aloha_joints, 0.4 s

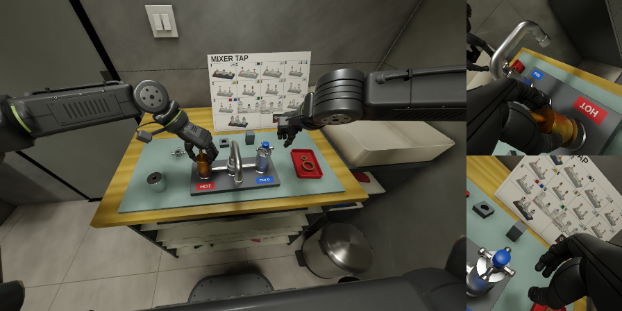R joints 138 56 -125 133 76 -67 78, 447 -188 143, 0 0 -100, 100 -1 0, 20, tips 13 23 105, 20 56 105, 5 56 105, -8 34 55, -18 33 50. L joints 105 41 -102 106 127 -59 -49, 437 53 98, 1 2 -100, 25 97 2, 28, tips 14 -19 104, 20 -60 105, 5 -60 105, -8 -34 50, -17 -33 46. Torso joints 627. Base. Head -6 48. Camera 131 -8 445, 67 -7 -74, -10 -99 0
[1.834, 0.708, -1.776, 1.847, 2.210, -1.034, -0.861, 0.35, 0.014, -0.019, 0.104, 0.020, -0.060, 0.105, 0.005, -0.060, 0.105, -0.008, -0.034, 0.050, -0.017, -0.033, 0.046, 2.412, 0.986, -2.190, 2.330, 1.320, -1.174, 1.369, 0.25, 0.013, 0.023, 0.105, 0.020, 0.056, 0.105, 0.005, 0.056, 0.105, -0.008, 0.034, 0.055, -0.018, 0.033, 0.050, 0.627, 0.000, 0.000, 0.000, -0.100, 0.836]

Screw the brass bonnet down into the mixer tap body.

[1.750, 0.595, -1.692, 1.663, 2.330, -1.327, -1.293, 0.39, 0.014, -0.018, 0.104, 0.020, -0.061, 0.105, 0.005, -0.062, 0.105, -0.008, -0.034, 0.051, -0.017, -0.033, 0.047, 2.412, 0.986, -2.190, 2.332, 1.320, -1.175, 1.371, 0.25, 0.013, 0.023, 0.105, 0.020, 0.056, 0.105, 0.006, 0.056, 0.105, -0.008, 0.034, 0.056, -0.018, 0.033, 0.050, 0.627, 0.000, 0.000, 0.000, -0.101, 0.835]
